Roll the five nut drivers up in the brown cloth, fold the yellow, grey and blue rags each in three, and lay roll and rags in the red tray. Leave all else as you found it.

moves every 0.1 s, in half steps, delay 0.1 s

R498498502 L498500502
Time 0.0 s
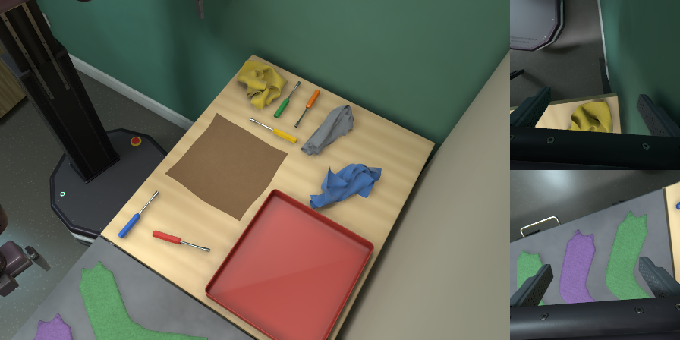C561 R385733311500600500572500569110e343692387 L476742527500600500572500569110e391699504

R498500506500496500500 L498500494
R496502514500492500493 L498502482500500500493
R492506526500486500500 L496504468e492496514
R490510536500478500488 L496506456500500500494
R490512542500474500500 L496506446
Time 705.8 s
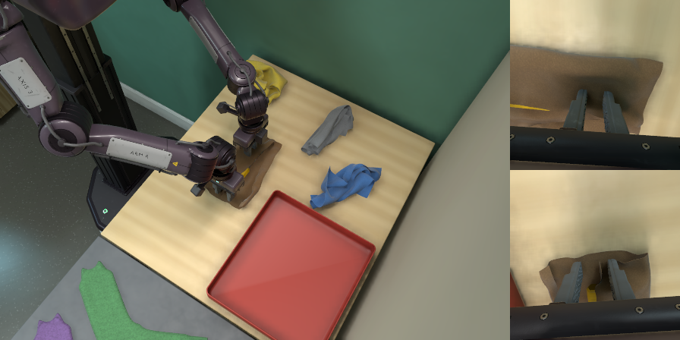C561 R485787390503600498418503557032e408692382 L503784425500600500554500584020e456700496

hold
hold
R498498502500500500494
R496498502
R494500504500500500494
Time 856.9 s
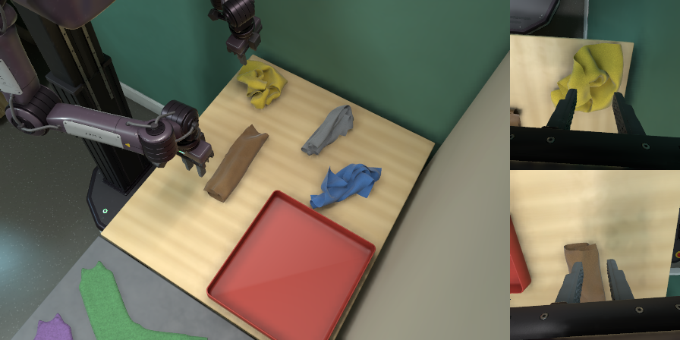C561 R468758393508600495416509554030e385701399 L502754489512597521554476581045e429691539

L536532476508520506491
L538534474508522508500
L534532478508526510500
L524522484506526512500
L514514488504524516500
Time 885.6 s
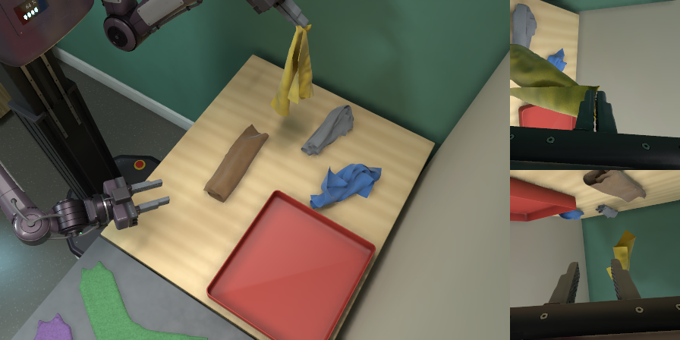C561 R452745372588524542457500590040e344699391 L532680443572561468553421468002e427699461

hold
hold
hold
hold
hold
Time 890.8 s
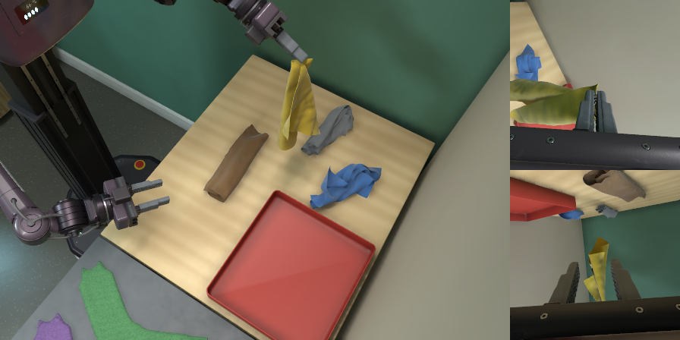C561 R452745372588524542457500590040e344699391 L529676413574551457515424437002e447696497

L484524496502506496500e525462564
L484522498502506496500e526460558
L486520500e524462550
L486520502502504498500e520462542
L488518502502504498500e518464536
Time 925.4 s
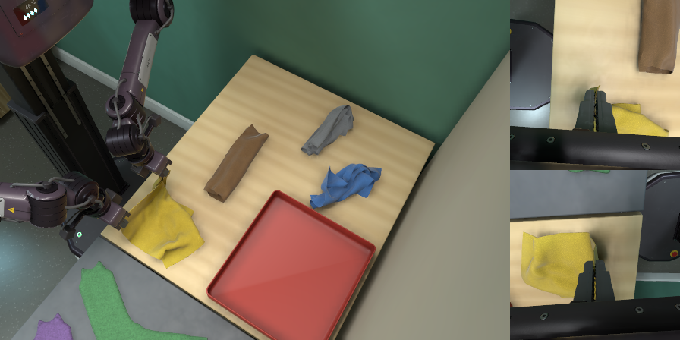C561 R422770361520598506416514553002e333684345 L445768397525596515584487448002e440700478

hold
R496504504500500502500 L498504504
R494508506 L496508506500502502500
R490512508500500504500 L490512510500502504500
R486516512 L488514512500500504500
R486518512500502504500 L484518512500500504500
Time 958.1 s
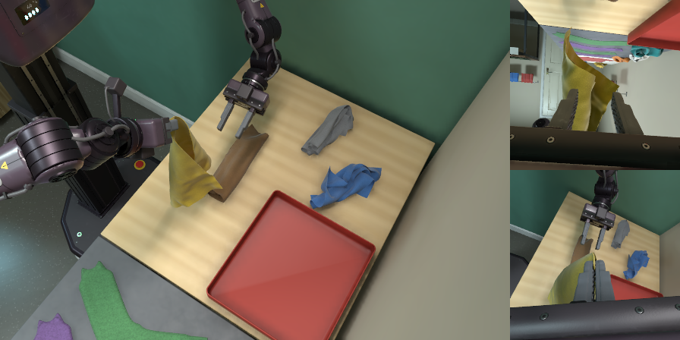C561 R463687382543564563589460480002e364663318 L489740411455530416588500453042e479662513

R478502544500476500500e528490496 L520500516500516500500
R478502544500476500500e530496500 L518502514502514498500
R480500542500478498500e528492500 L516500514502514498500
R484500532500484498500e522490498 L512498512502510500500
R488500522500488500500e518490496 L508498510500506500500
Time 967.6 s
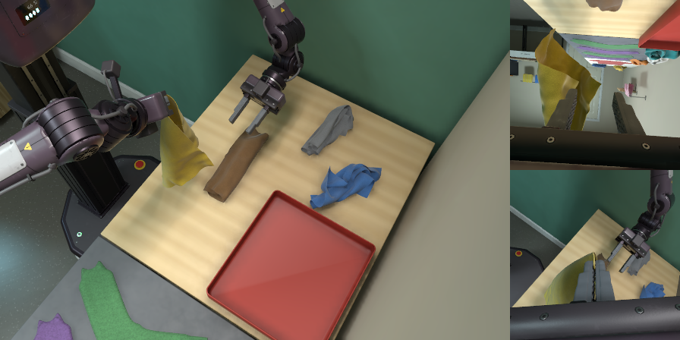C561 R457688396527564572591459503002e372659316 L495741416442531424580500439045e486659502

hold
hold
hold
hold
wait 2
L496498494500504498500
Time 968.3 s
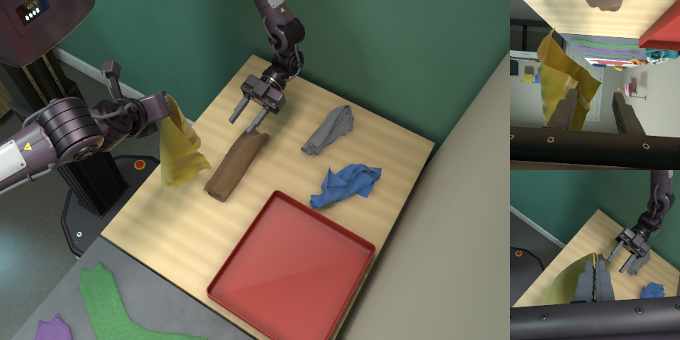C561 R457688396527564572591459503002e372659316 L495741416442531424580500439045e486659502

L492498488498508496497
L488496480496514494500
L484494474494518494500
L482492470494522492500
L482492470494522492497
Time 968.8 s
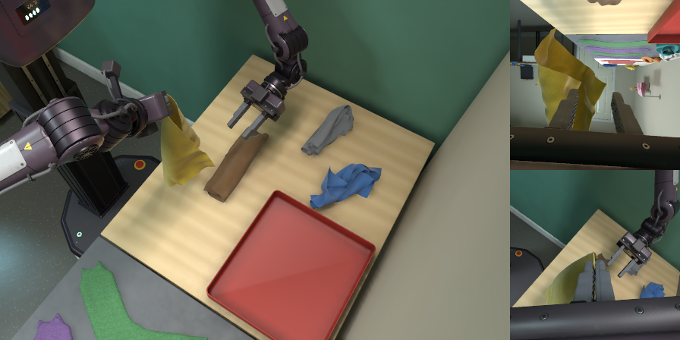C561 R457688396527564572591459503002e372659316 L493740411435531431572495431042e489658496

L482492468492522492500
L480494470492524492500
L482492468494524490500
L482492468494522490497
L482494470494522492500
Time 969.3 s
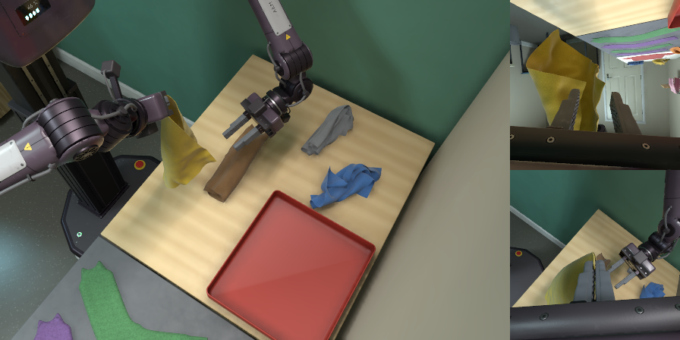C561 R457688395527564572591458503002e372659316 L489739402424533444554484417035e492656480

L484494474494520492500
L486494480494514494500
L490496488496510496500
L494498496
hold
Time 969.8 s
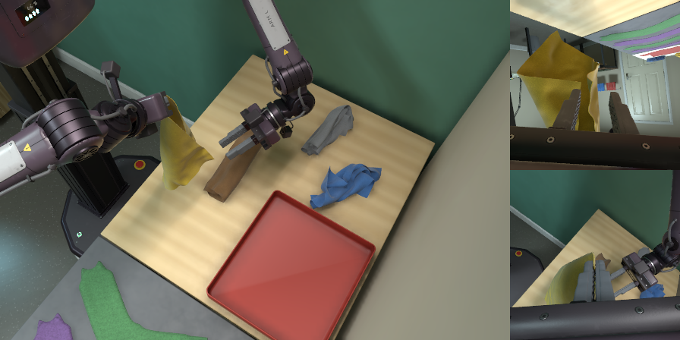C561 R457688395527564572591458503002e372659316 L486738396418535454540478411036e492654469

hold
hold
hold
hold
hold
hold
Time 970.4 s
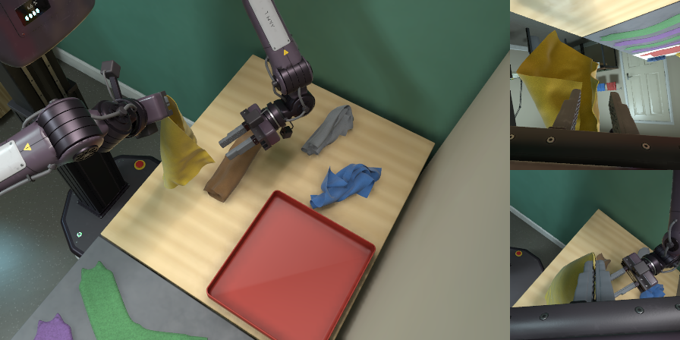C561 R457688395527564572591458503002e372659316 L486738396418535454541478411036e492654468

hold
hold
hold
hold
hold
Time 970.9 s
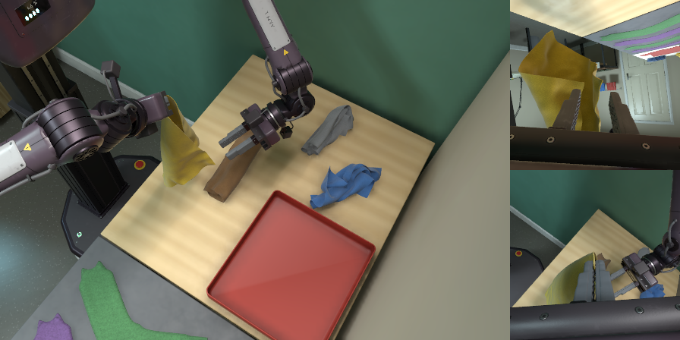C561 R457688395527564572591458503002e372659316 L486738396418534454541478411036e492654468

hold
hold
hold
hold
hold
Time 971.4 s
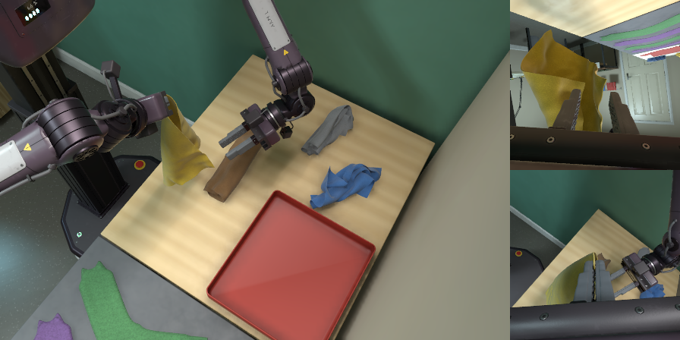C561 R457688395527564572591458503002e372659316 L486738396418534454541478411036e492654468

hold
hold
L492500500
L488500496500500500496
L484502494
L482504492500500500494
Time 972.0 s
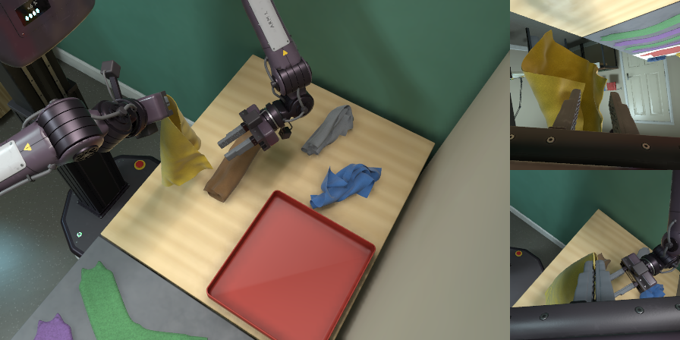C561 R457688395527564572591458503002e372659316 L486738396418534454541478411036e492654468

L478506492
L478504490500500500497
L478504490
L476506490
L476506492
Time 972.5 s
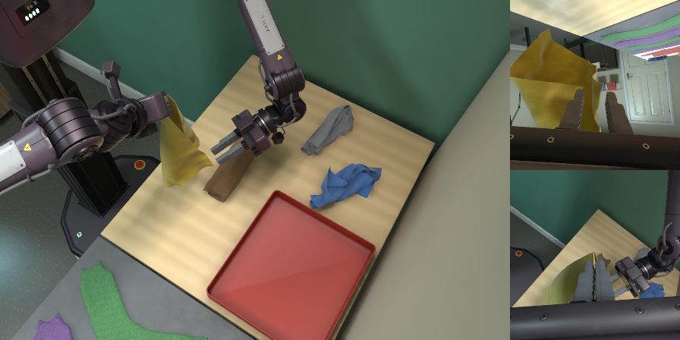C561 R457688395527564572591458503002e372659316 L480740392418534454541478411027e491656468

L480504492500500500497
L486502494
L488500496
hold
hold
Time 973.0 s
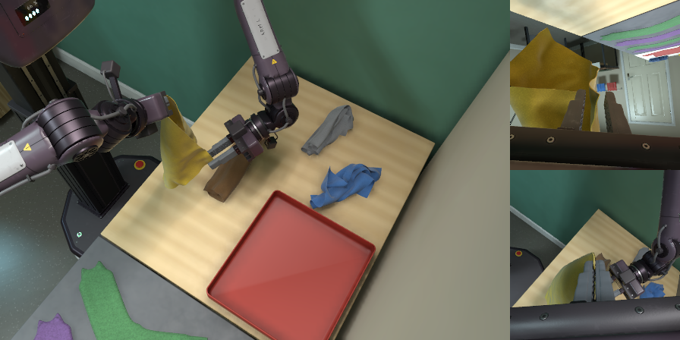C561 R457688395527564572591458503002e372659316 L476741390418534454540478411024e490657468

hold
hold
hold
L498498504
hold
hold
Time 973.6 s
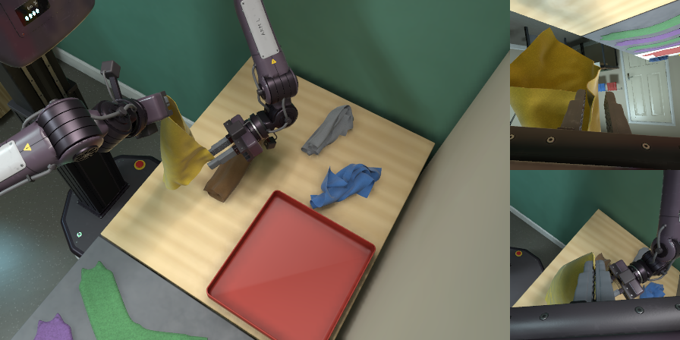C561 R457688395527564572591458503002e372659316 L476741390418534454541478411024e490657468

hold
L500498502500500500492
L500500502500500500485
hold
L496498502500500500476
hold
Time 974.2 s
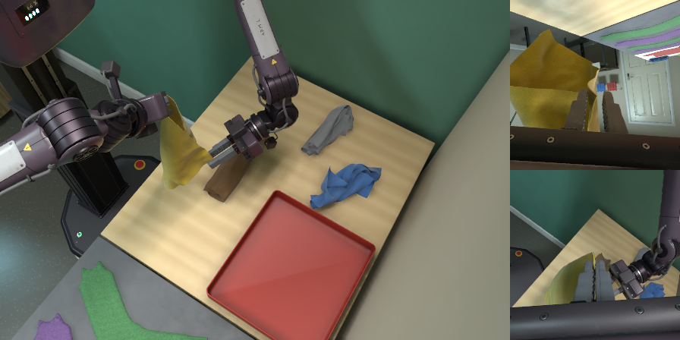C561 R457688395527564572591458503002e372659316 L476742390418534454541478411011e490657468

hold
hold
hold
hold
hold
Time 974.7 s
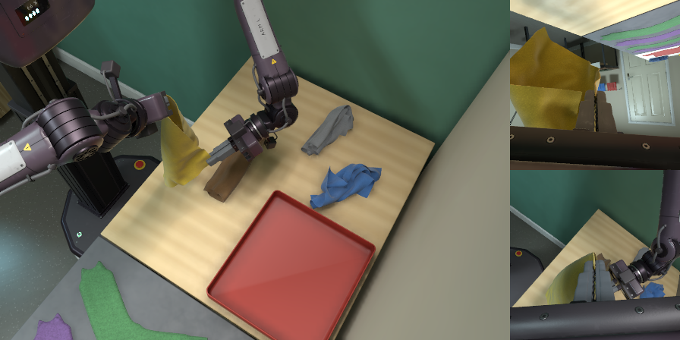C561 R457688395527564572591458503002e372659316 L476741390418534454541478411002e490657468

hold
hold
hold
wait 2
R496500496498502500500 L498498502500498496500
R494502488496504500500 L498496502502496494500
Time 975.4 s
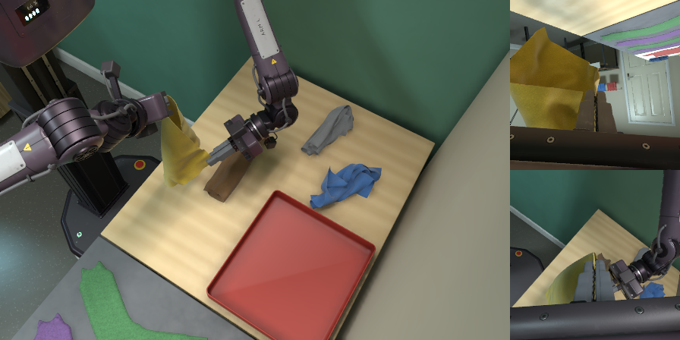C561 R457688395527564572591458503002e372659316 L476741390418534454541478411002e490657468

R488506480494508500500 L498490502504492490500
R484508472492512500500 L498488504506488488500
R484508468492514500500 L498486504506488486500
R484510466492514502500 L496486504506486486500
R484512464492514502500 L498486502508486486500
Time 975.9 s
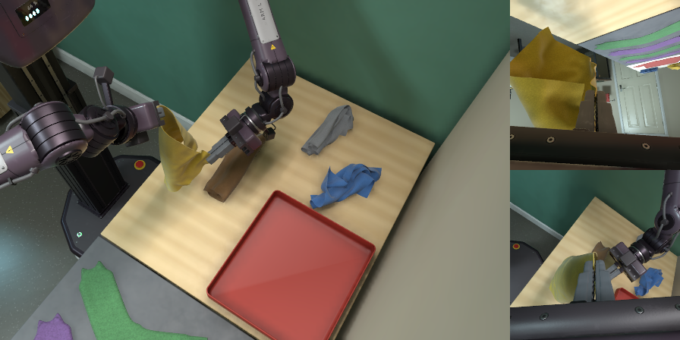C561 R455690389533568565591459498002e365656315 L476739391426544449546478414002e493654478

R486512464490514500500 L500486504508486486500
R486512466490514500500 L498486502508486484500
R486512468492514502500 L498486502506486484500
R486512468492514502500 L498486502506486484500e502482528
R486512468490514500500 L498486502508486486500
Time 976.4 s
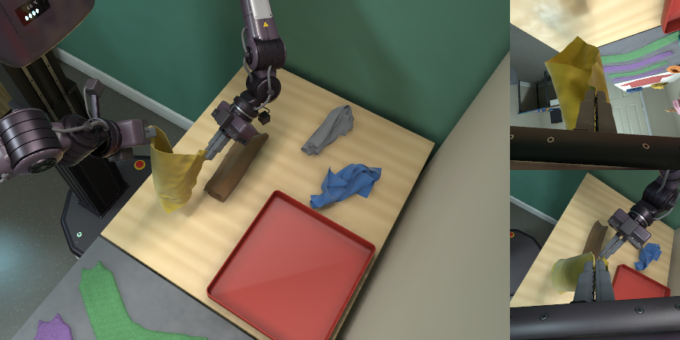C561 R451694379540574555591459489002e356653313 L476736391440557444554477419002e493650490

R486514470490514500500 L496488504508486486500
R488514470492516500500 L496488504508484484500
R490514472492516500500 L498486502506484484500
R488514472490514502500 L498486502506486486500
R490514474490514502500 L496488502508486486500
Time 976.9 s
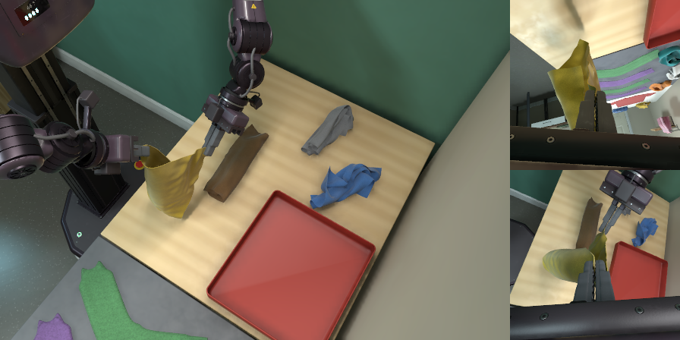C561 R449698370546578542589458479002e348649313 L476733391458569441561474425002e493646497

R490516474490514502500 L496490502508486484500
R490516476492516500500 L498488502508486484500
R492514476492516500500 L496486502508486486500
R492516478490514500500 L494486502508486486500
R492516478490514500500 L494488500506486484500
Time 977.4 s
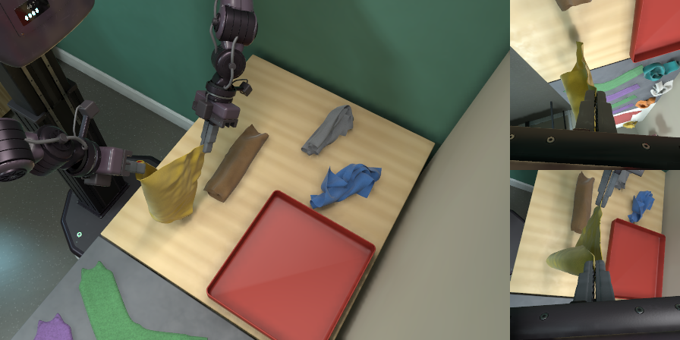C561 R447702363550581529586457471002e343646314 L475730391476578442567471432002e493643500

R492516478492514500500 L496490500506486484500
R494518478492514502500 L494488498508486484500
R494520478490516502500 L492488496508486484500
R494520478490516500500 L492488496508486484500
R494518480492514500500 L492488498508486486500
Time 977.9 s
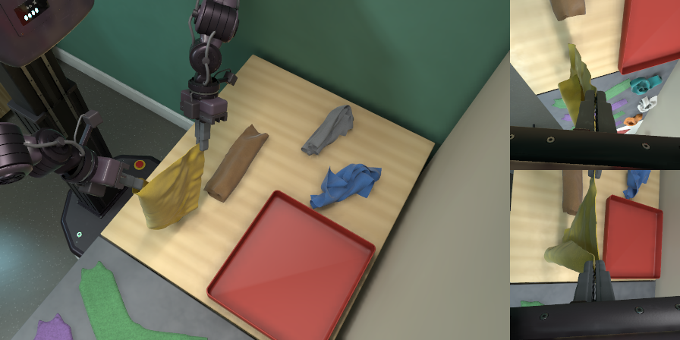C561 R445707356552584515582455463002e341646314 L474727391495584446571465439002e494642497

R494518480492514502500 L492488498508486486500e508492462
R494520480490516502500 L490488498508484484500
R496522482490516500500 L492488496508484484500
R496522484490514500500 L490490496508486484500
R496520484492514500500 L490490496508486484500
